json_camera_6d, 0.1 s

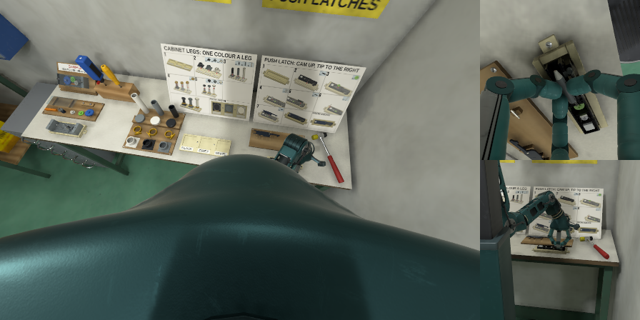R 243 9 807, -3 37 93, -91 37 -17, 6, tips 0 -7 136, 15 9 136, -9 5 135. Camera 774, 0 -37 -93
{"arm": {"position": [0.243, 0.009, 0.807], "rotation": [0.412, 0.851, -0.326, -0.911, 0.374, -0.174], "gripper": 0.006, "thumb": [0.000, -0.007, 0.136], "index": [0.015, 0.009, 0.136], "middle": [-0.009, 0.005, 0.135]}}

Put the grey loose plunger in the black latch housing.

{"arm": {"position": [0.243, 0.009, 0.807], "rotation": [0.412, 0.851, -0.327, -0.911, 0.374, -0.174], "gripper": 0.004, "thumb": [0.000, -0.006, 0.135], "index": [0.014, 0.008, 0.136], "middle": [-0.009, 0.004, 0.134]}}
